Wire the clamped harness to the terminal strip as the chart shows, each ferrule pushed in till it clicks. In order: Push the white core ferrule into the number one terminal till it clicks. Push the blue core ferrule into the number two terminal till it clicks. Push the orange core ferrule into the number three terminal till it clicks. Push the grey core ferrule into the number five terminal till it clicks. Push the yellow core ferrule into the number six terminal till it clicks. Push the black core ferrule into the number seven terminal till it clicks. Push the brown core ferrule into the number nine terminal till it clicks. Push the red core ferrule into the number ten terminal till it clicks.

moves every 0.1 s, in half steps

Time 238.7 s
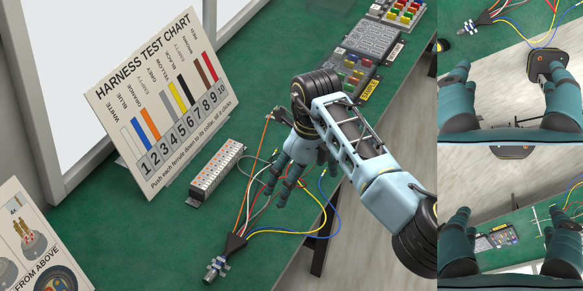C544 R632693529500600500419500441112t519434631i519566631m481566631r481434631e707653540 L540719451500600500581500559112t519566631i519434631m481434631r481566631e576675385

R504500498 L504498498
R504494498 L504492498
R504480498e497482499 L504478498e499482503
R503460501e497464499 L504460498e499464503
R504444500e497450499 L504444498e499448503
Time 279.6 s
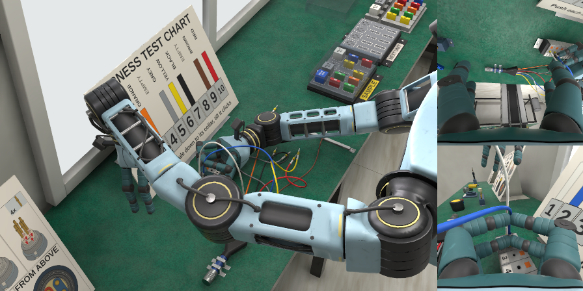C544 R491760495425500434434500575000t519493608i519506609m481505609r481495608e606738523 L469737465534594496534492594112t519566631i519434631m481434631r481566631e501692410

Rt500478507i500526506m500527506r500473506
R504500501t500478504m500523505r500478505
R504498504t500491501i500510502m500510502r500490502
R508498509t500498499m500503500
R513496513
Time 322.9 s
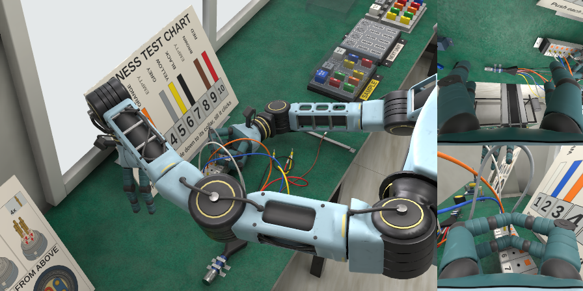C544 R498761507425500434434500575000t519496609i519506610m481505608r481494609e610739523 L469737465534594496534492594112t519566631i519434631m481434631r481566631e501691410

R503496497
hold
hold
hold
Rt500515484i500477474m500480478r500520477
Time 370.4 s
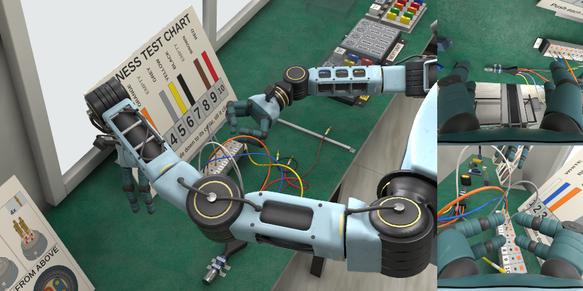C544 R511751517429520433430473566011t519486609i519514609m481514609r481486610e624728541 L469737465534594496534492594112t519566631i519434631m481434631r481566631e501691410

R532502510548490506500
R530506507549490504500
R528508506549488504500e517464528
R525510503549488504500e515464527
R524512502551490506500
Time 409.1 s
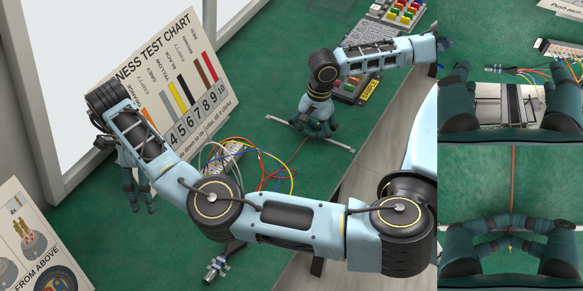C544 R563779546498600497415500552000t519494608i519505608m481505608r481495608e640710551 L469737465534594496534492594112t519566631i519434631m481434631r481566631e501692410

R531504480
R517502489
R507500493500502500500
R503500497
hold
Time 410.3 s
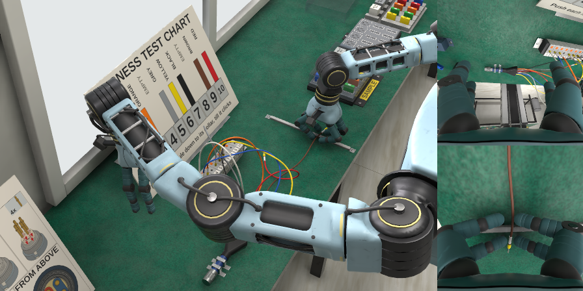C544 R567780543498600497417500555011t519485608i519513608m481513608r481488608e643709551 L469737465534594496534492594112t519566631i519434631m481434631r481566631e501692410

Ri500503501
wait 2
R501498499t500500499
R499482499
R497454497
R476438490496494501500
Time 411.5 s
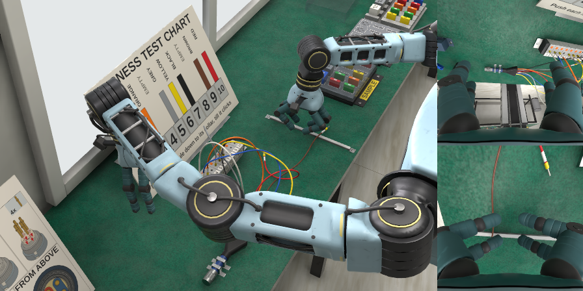C544 R553768539495599487411501546020t519482609i519518609m481519609r481482609e631713551 L469737465534594496534492594112t519566631i519434631m481434631r481566631e501692410

R390492463474472514500
R390498463474472514500
R410500469479476513500
R445500479
R475500489
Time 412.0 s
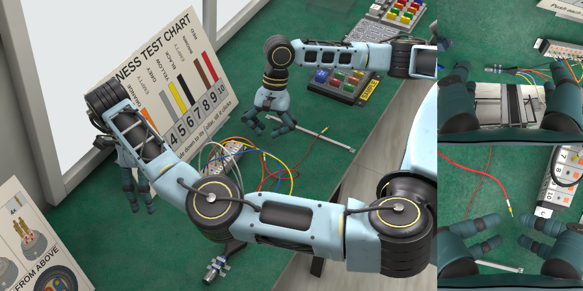C544 R531767531492594467404501527020t519482609i519518609m481519609r481482609e612718546 L469737465534594496534492594112t519566631i519434631m481434631r481566631e501692410

hold
R500500497
hold
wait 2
R503500500
R501500501
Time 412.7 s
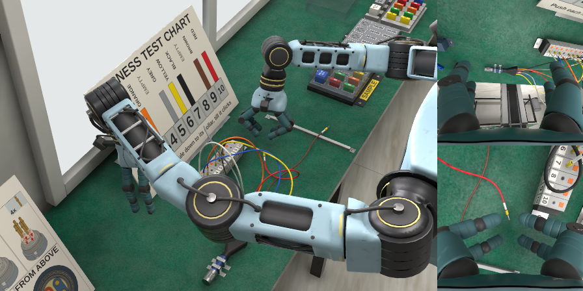C544 R530767531491594466404500527020t519482609i519518609m481519609r481482609e612718546 L469737465534594496534492594112t519566631i519434631m481434631r481566631e501692410

hold
hold
R501498499
hold
hold
R504510504513500496500t500505500i500495500m500495500r500505500
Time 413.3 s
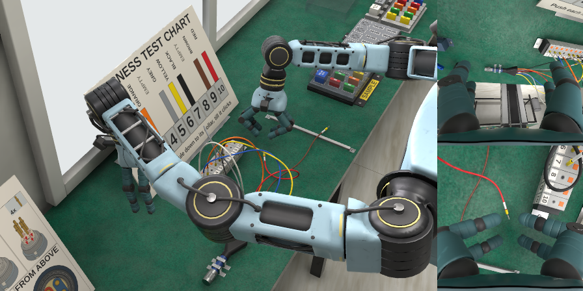C544 R530767531491594467404500527020t519482609i519518609m481518609r481482609e612718546 L469737465534594496534492594112t519566631i519434631m481434631r481566631e501692410

R506522509527502493500
R506530514537502489500t500505501i500495500m500495500r500505500
R507534516542502489500t500502499i500496498m500496498r500503498
R507536516544502487500t500506496i500491494m500491494r500509494
R507536513542502489500t500501500i500499500m500499500r500501500
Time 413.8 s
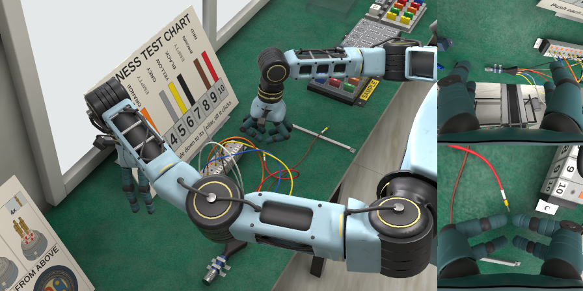C544 R531773534497599489404500528006t519489608i519510607m481511607r481489607e609718545 L469737465534594496534492594112t519566631i519434631m481434631r481566631e501692410

R506538506531502492500i500502502
R504536499520500494500
R504534493
R501528490506500500500
R501518493
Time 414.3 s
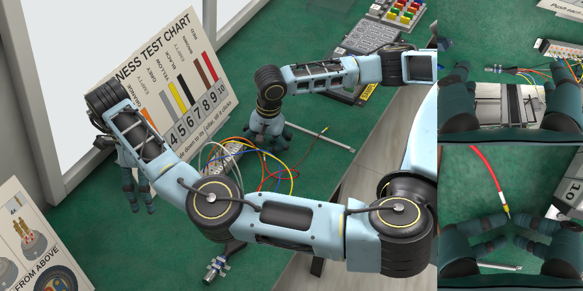C544 R532781535501600503404500528007t519488609i519512609m481512609r481488609e607720543 L469737465534594496534492594112t519566631i519434631m481434631r481566631e501692410

hold
R503506497500500500500
Rt500499501
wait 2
R503504497t500504501i500496501m500495500r500505500
hold
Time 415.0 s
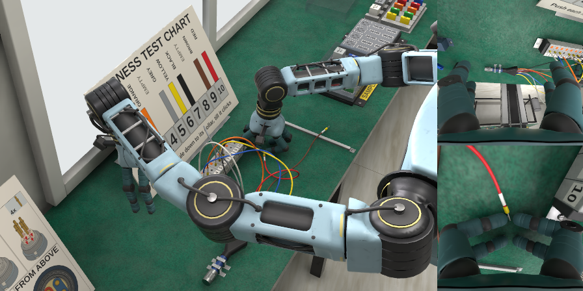C544 R532781535500600503404500529004t519490608i519510608m481510609r481490609e607720543 L469737465534594496534492594112t519566631i519434631m481434631r481566631e501692410

Rt500504501i500496501m500495500r500505500
Rt500504500i500496500m500495500r500505500
Ri500496500
Rt500503498i500494496m500493495r500507495
Rt500501499i500498498m500496497r500504497
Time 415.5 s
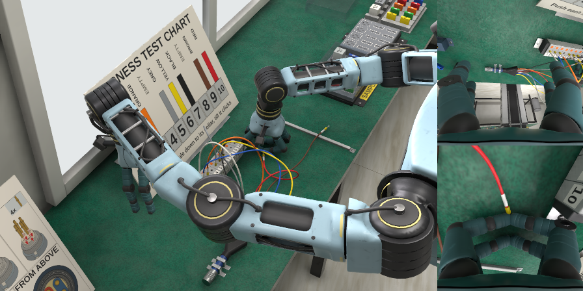C544 R532782534501600503404500529000t519495607i519506608m481506609r481494609e607721543 L469737465534594496534492594112t519566631i519434631m481434631r481566631e501692410

Rt500502499i500497498m500496497r500504497
Ri500498499
hold
hold
R501498499
R503484500
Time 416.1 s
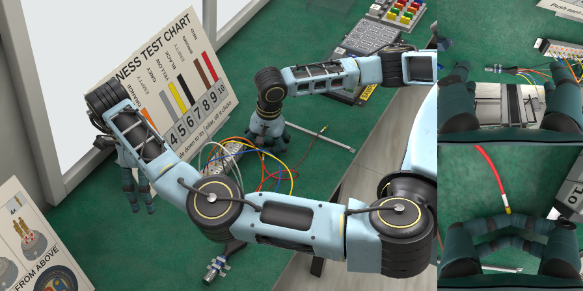C544 R532782534501600503404500529000t519495607i519506608m481506609r481494609e607721543 L469737465534594496534492594112t519566631i519434631m481434631r481566631e501692410

R506464503e501482513
R513442507
R523428511t500501500
R524434510i500498499
R518456507t500501499i500497498m500495497r500505497
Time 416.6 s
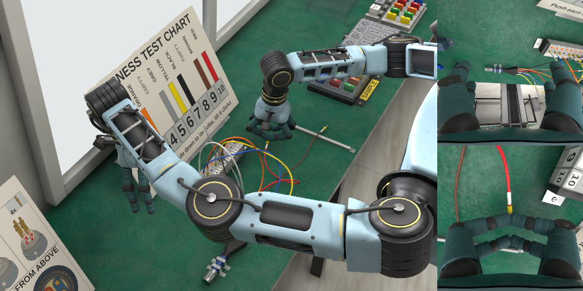C544 R535770536500600504404499529000t519496608i519505608m481506609r481494609e610716546 L469737465534594496534492594112t519566631i519434631m481434631r481566631e501692410

Rt500502499i500496498m500494497r500506497
Rt500502498m500493496r500506496
Rt500503498i500495497m500493495r500507495
Rm500492495r500508495
Rt500503498m500492494r500508494
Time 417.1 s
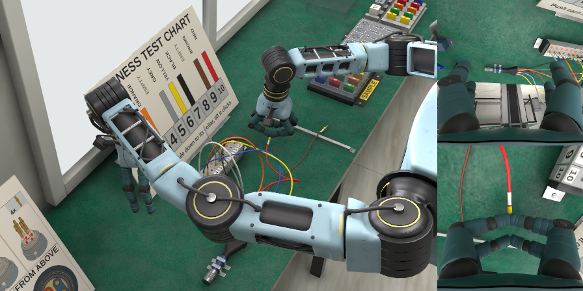C544 R535769537501600504404500529000t519496608i519504608m481505609r481494609e610716547 L469737465534594496534492594112t519566631i519434631m481434631r481566631e501692410

Ri500494496
Rt500504497i500494495m500491493r500509493
Ri500493495
Rt500505497i500493494m500490493r500510493
R508496500500502500500i500492493m500490492r500510492
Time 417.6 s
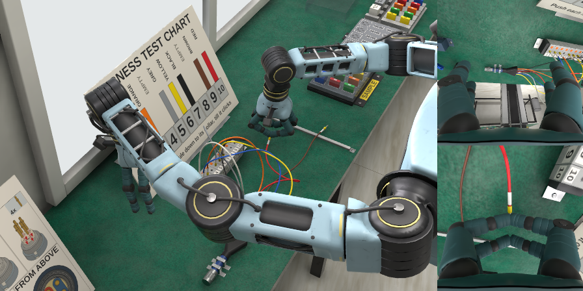C544 R535769537501600504404500529000t519496608i519505608m481505609r481495609e610716547 L469737465534594496534492594112t519566631i519434631m481434631r481566631e501692410

R537488509500514500500t500505496i500491493m500489491r500511491
R569482516500524500500t500506495
R593480515500532500500i500490492m500488490r500512490
R605484506500536500500
R606494488499536499500t500507495i500489491r500513490
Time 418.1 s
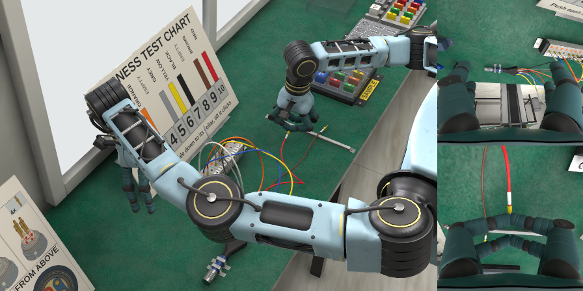C544 R548766539501600504410499543000t519496608i519505608m481505609r481495609e623714551 L469737465534594496534492594112t519566631i519434631m481434631r481566631e501692410

R603506471499536499500t500507494i500489490m500487489r500513489
R598516457499532499500t500507494i500489490m500486488r500514488
R588528449499528499500i500488490
R562546449499522499500t500508494i500487489m500485487r500515487
R536562453t500509493i500486487m500485486
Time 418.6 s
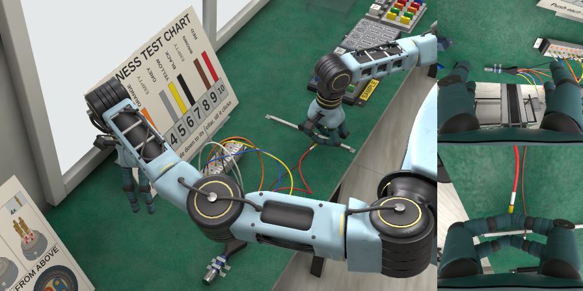C544 R567772531502600503422499562000t519496608i519505609m481505609r481495609e639710552 L469737465534594496534492594112t519566631i519434631m481434631r481566631e501692410

R513566465m500484486r500515486
R503558475i500485485m500484485r500516485
R499538484500502500500t500510492
Rt500507495i500488490m500486488r500514488
Rt500507494i500488489m500485487r500515487
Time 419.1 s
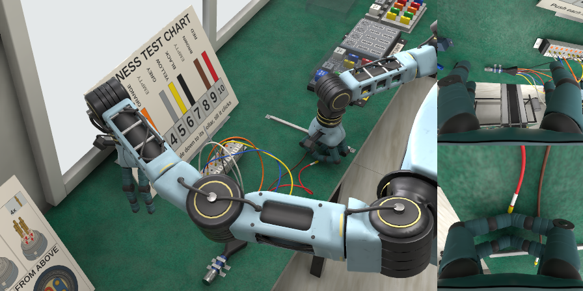C544 R568781527502600503423500564000t519497607i519505609m481505609r481495609e638715549 L469737465534594496534492594112t519566631i519434631m481434631r481566631e501692410

Rm500486487
Rt500508493i500486487m500484486r500516486
Ri500486487m500485486r500515486
Rt500506495i500488489m500488489r500512489
Rt500498499i500498495m500498495r500502495
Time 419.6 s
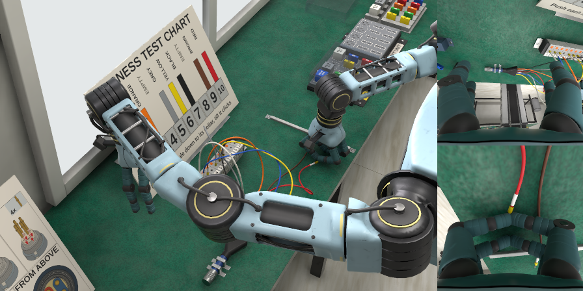C544 R568781527502600503423500564000t519496607i519506609m481505609r481495609e638715549 L469737465534594496534492594112t519566631i519434631m481434631r481566631e501692410

Rt500490501i500508499m500509499r500491499
Rt500488501i500511500m500512500r500488500
Rt500491502
Rr500494501
hold
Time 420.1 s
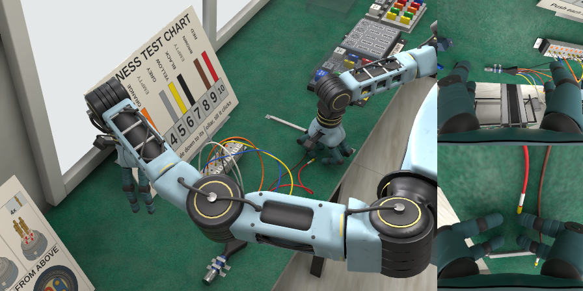C544 R568781527502600503423500564016t519484609i519516609m481517609r481483609e638715549 L469737465534594496534492594112t519566631i519434631m481434631r481566631e501692410

Rt500499500
R501498499
hold
R501482499
R503460500
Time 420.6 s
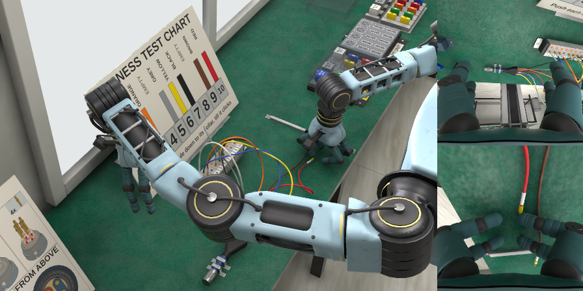C544 R568779527502600503423500564018t519483609i519517609m481517609r481483609e638715549 L469737465534594496534492594112t519566631i519434631m481434631r481566631e501692410

R504440513496500504500
R508432534489500508500
R512438558482502515500
R517446576474502520500
R518460584470504524500
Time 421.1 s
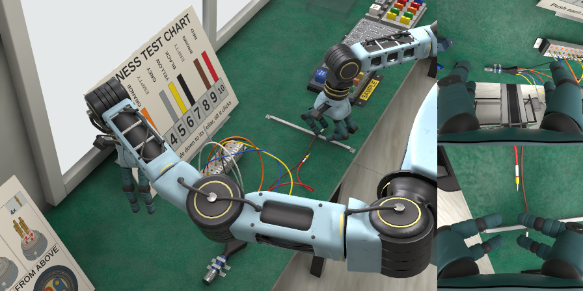C544 R569768536494599492423501564018t519483609i519517609m481517609r481483609e646704552 L469737465534594496534492594112t519566631i519434631m481434631r481566631e501692410

R517474582470504527500
R515486578469504528500
R514494574469504528500
R511498559476504524500
R508500537
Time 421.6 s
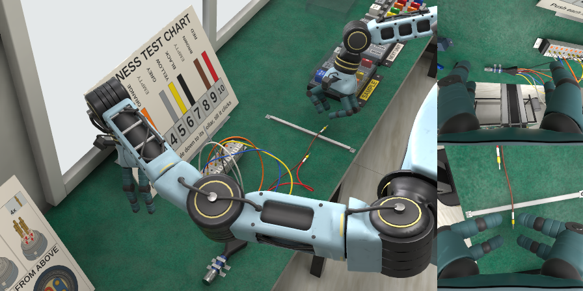C544 R572766550476593472425501566018t519483609i519517609m481517609r481483609e656690552 L469737465534594496534492594112t519566631i519434631m481434631r481566631e501692410

hold
hold
hold
hold
R492516486510496493500t500502500i500498500m500498500r500502500
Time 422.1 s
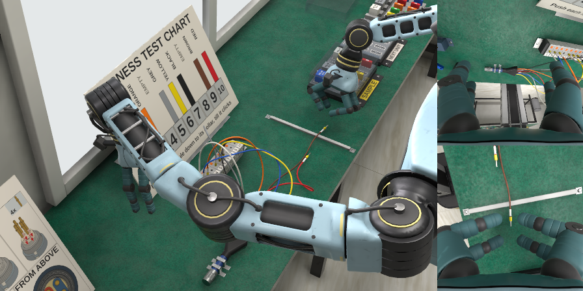C544 R572766551474592471425500566018t519483609i519517609m481517609r481483609e657689552 L469737465534594496534492594112t519566631i519434631m481434631r481566631e501692410

R482532473518490485500t500505497i500493496m500493496r500507496
R473544465527486479500t500504500i500497500m500496500r500504500
R472546463530486479500t500505497i500492495m500492495r500508495e443576503
R473546467528486480500t500499501i500501501m500501501r500499501
R479544473526488483500t500499501i500501502m500501502r500498502
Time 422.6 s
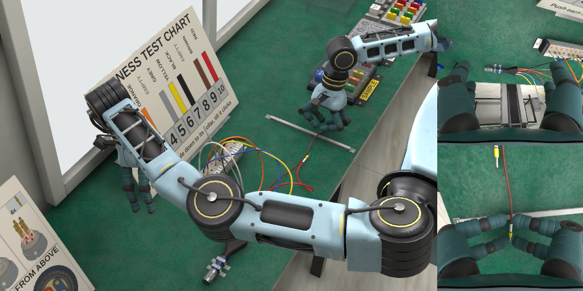C544 R568774546488598484420500560006t519488607i519510606m481510606r481490606e649701553 L469737465534594496534492594112t519566631i519434631m481434631r481566631e501692410

R486540480t500499502i500503503r500497503
R493534487m500501502
R499522493
R500512497
hold
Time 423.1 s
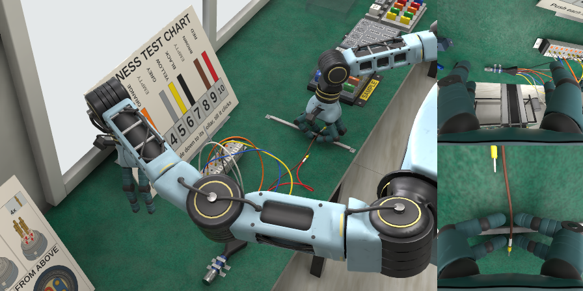C544 R566781544493599491418500557010t519487609i519513609m481513609r481487609e644707552 L469737465534594496534492594112t519566631i519434631m481434631r481566631e501692410

hold
hold
R501498499504500496500t500505500i500495500m500495500r500505500
R501496499510500493500
Rt500505500i500495500m500495500r500505500
Rt500505500i500495500m500495500r500505500
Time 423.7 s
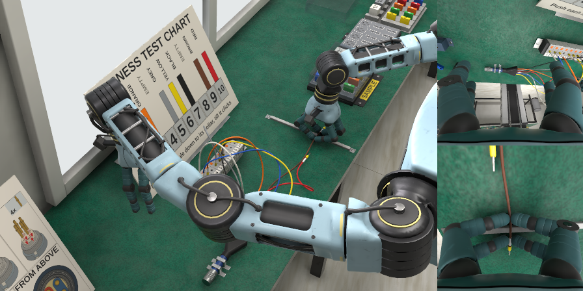C544 R566780544496600494418500557000t519492609i519508609m481509609r481491609e643708552 L469737465534594496534492594112t519566631i519434631m481434631r481566631e501692410

Rt500505500i500495500m500501500r500499500
Rt500505500i500495500
Ri500496499m500501499r500499499
Rt500507493i500489490m500488492r500512492
Rt500513486i500480480m500480482r500520483
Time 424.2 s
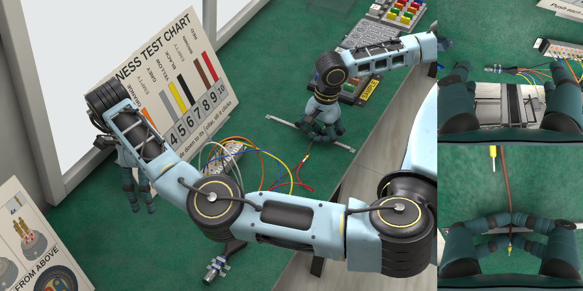C544 R566780544496600495418500557000t519495610i519507610m481506608r481493608e643708552 L469737465534594496534492594112t519566631i519434631m481434631r481566631e501692410

R501496499t500517481i500476471m500476475r500523476
R497480500497500503500t500516483i500477474m500480478r500521478
R492460500493502507500
R482442501487502513500m500479477r500521477
R473434501484504515500
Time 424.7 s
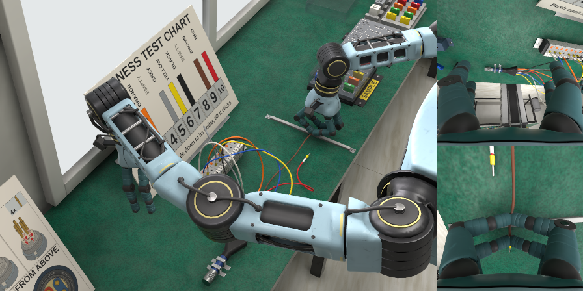C544 R564774544492599491418499558000t519496609i519506609m481505608r481494608e644706552 L469737465534594496534492594112t519566631i519434631m481434631r481566631e501692410

R467430501482504515500
R466432500482502515500
R475450500486502511500r500521476
Rm500479476
hold
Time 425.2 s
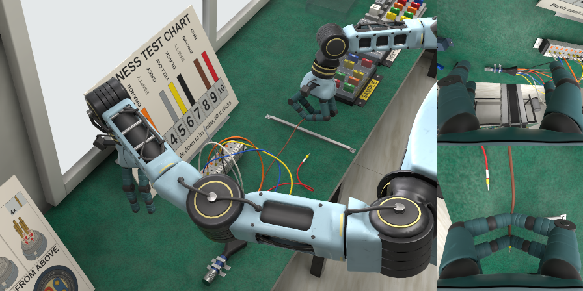C544 R559764544484597481420498559000t519496609i519506609m481505608r481494608e644703553 L469737465534594496534492594112t519566631i519434631m481434631r481566631e501692410

hold
hold
hold
R486490491489502511500
R469478486477504523500
R456470481467506530500
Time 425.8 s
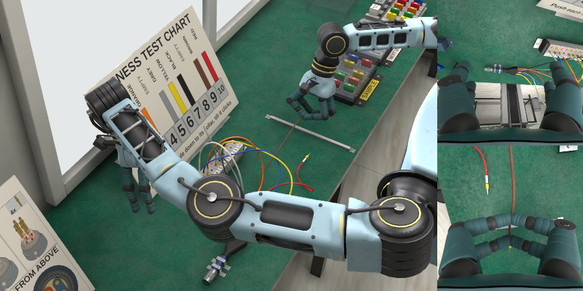C544 R558763544481596478420498560000t519496609i519506609m481505608r481494608e645703553 L469737465534594496534492594112t519566631i519434631m481434631r481566631e501692410

R452466480465506532500
R451466481465506532500
R451466481465506535500
R451468481465506535500i500477474
R451472481463506534500
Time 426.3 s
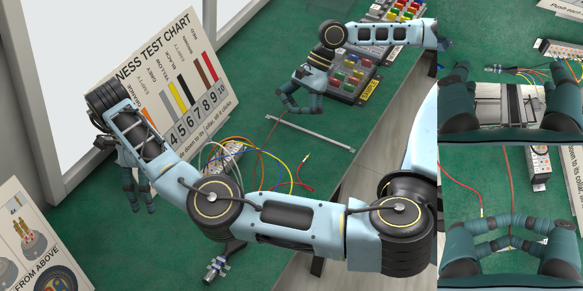C544 R547757540460581457423496564000t519496609i519506609m481505608r481494608e645705552 L469737465534594496534492594112t519566631i519434631m481434631r481566631e501692410

R449476480463506534500
R448478481463508534500
R446482480463508534500
R445486479465508532500
R442492479466508534500
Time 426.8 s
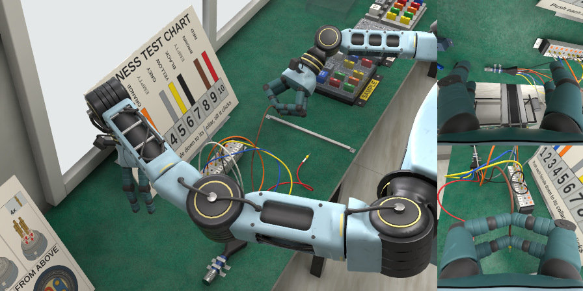C544 R535751535440554440427496569000t519496609i519506609m481505608r481494608e642714549 L469737465534594496534492594112t519566631i519434631m481434631r481566631e501692410

R441498477465508532500
R438504477463508534500e452566463
R436508476463508534500
R434512476466508534500
R434514473467508532500t500515485
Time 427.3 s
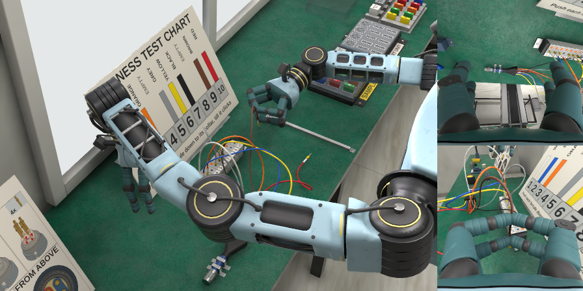C544 R522751531429522434431498573000t519496608i519506609m481505608r481494608e632727542 L469737465534594496534492594112t519566631i519434631m481434631r481566631e501692410

R436514467472506528500
R439512462476504521500
R445510459484504515500
R453508462490502510500
R469504472
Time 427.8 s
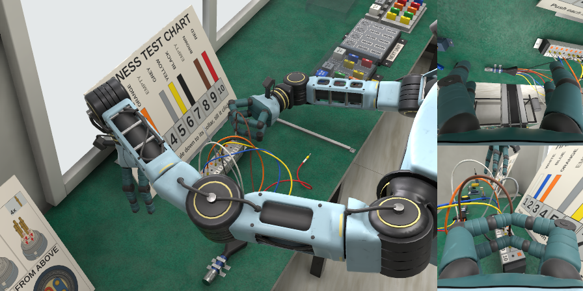C544 R509754524425501434434499575000t519496608i519506609m481505608r481494608e620736532 L469737465534594496534492594112t519566631i519434631m481434631r481566631e501692410

hold
hold
R500500497500502500500
hold
hold
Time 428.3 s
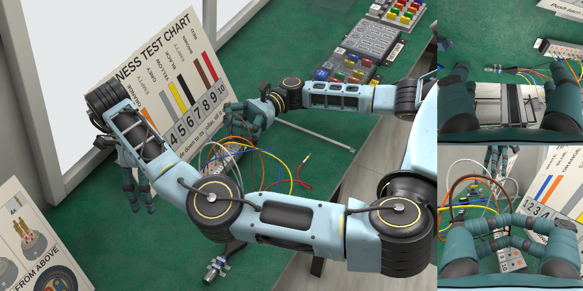C544 R507754523425499434434499575000t519496608i519506609m481505608r481494608e618736531 L469737465534594496534492594112t519566631i519434631m481434631r481566631e501692410

hold
R501504496
R501510496
R501512496
R500512497
R500510497
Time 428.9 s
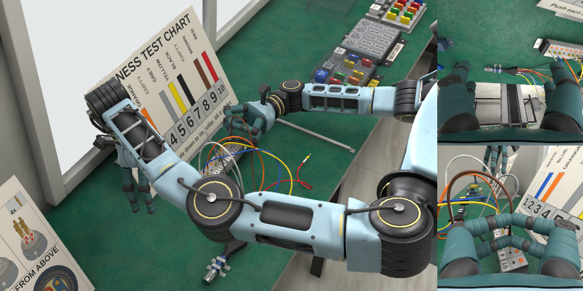C544 R507756522425499434434499575000t519496608i519506609m481505608r481494608e618737530 L469737465534594496534492594112t519566631i519434631m481434631r481566631e501692410

R501510499
R501510499
hold
hold
hold
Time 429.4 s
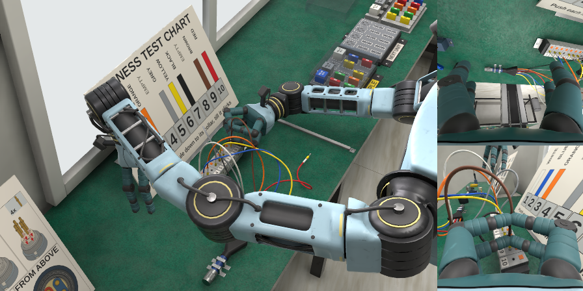C544 R507758522425500434434499575000t519496608i519506609m481505608r481494608e617737530 L469737465534594496534492594112t519566631i519434631m481434631r481566631e501692410

R501506499
R501514499499500499500
R501520499
R501522499
R501524499
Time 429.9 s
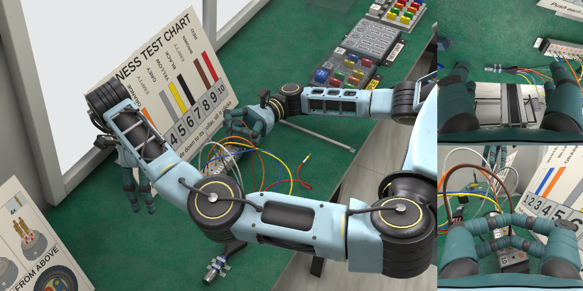C544 R507759522425499434434500575000t519496608i519506609m481505608r481494608e616737529 L469736465534594496534492594112t519566631i519434631m481434631r481566631e501691410

hold
R501522499500500497500
hold
hold
R501514499
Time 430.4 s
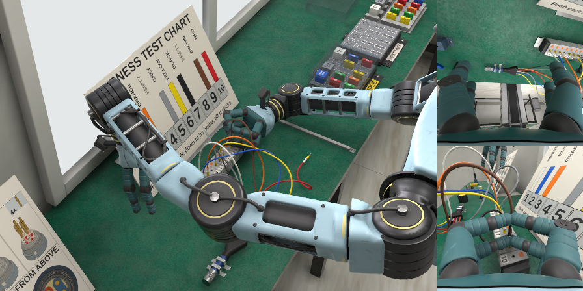C544 R507759522425500434434500575000t519496608i519506609m481505608r481494608e615737529 L469737465534594496534492594112t519566631i519434631m481434631r481566631e501691411

R501508499
R501502499
R501496499
hold
hold
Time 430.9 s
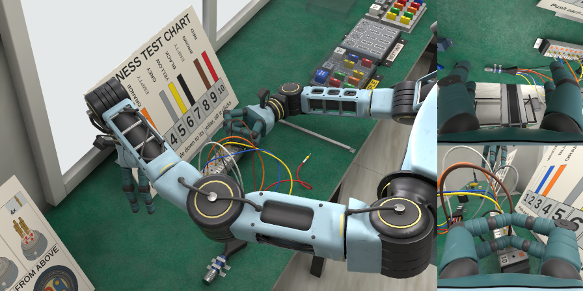C544 R507759522425500434434501575000t519496608i519506609m481505608r481494609e616737529 L469737465534594496534492594112t519566631i519434631m481434631r481566631e501692410

hold
hold
R501502499
R501510499
R501516499
R501522499
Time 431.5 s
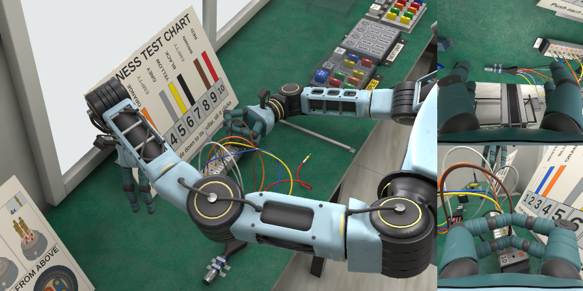C544 R507759522425499434434500575000t519496608i519506609m481505608r481494609e616737529 L469737465534594496534492594112t519566631i519434631m481434631r481566631e501691410

hold
R501522499
hold
hold
R501516499
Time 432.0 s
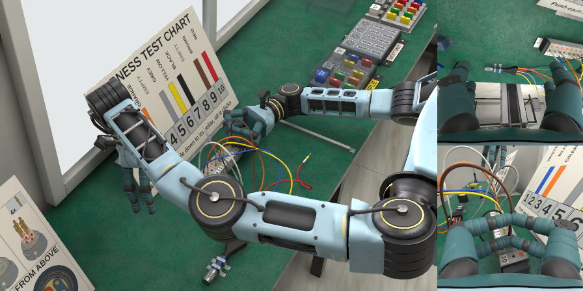C544 R507759522425500434434500575000t519496608i519506609m481505608r481494608e615737529 L470737465534594496534492594112t519566631i519434631m481434631r481566631e501691411

R501508499
R501502499e506498506
R501496499
hold
hold
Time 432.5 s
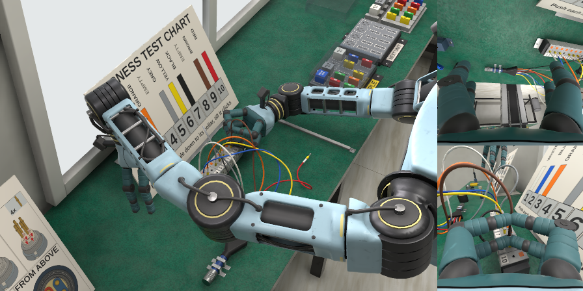C544 R507759523425500434434501575000t519496608i519506609m481505608r481494609e616737530 L469737465534594496534492594112t519566631i519434631m481434631r481566631e501692410

hold
hold
Rt500512487i500480477m500482479r500519479
R501498499t500500495i500493490m500495491r500506491
Rt500485501i500511499m500513500r500488500
Rt500484502i500519501m500520502r500481502
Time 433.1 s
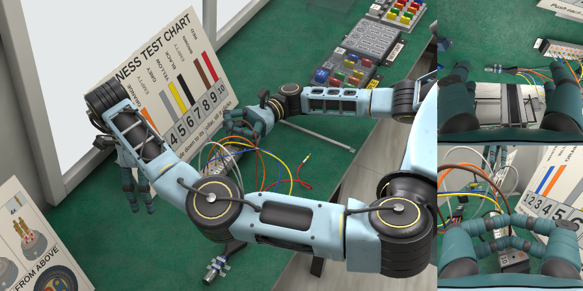C544 R507759522425500434434500575000t519494607i519506608m481505607r481494607e616737530 L469737465534594496534492594112t519566631i519434631m481434631r481566631e501692410

R507498501t500481503i500520503m500521503r500478503
R508500503t500490502i500512502m500512502r500482502
R510498507t500495500r500492500
R514498511r500496500
R520496514
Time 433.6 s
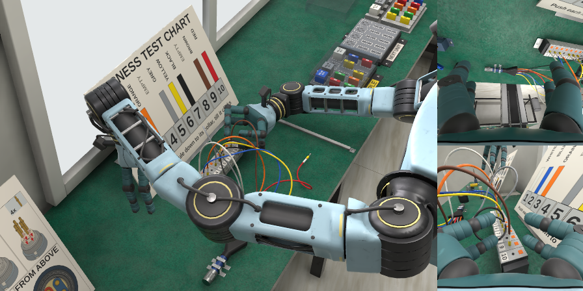C544 R508759524425500434434500575035t519475609i519525610m481525610r481475610e617737530 L469737465534594496534492594112t519566631i519434631m481434631r481566631e501692410

R524494518
R528492523r500498500
R530492527r500499500
R537490534r500499500
R545490537501500499500r500500501
